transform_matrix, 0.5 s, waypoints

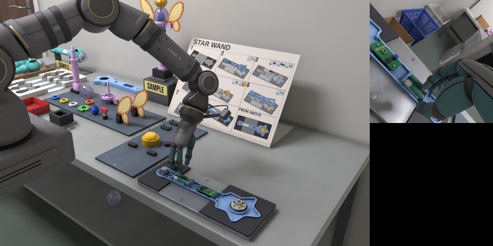R 382 -250 44, 0 0 -100, -100 -4 0, 23, tips 13 22 105, 20 56 106, 5 60 107. Base. Camera -223 -732 527, 71 56 -43, 62 -79 0
matrix: 0.044 -0.999 -0.001 0.382 -0.999 -0.044 0.002 -0.250 -0.002 0.001 -1.000 0.044; gripper: 0.023; thumb: 0.013 0.022 0.105; index: 0.020 0.056 0.106; middle: 0.005 0.060 0.107
base: 0.000 0.000 0.000

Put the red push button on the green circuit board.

matrix: 0.760 -0.649 -0.003 0.466 -0.649 -0.760 0.000 -0.151 -0.002 0.002 -1.000 0.057; gripper: 0.027; thumb: 0.013 0.020 0.105; index: 0.021 0.059 0.105; middle: 0.005 0.058 0.105
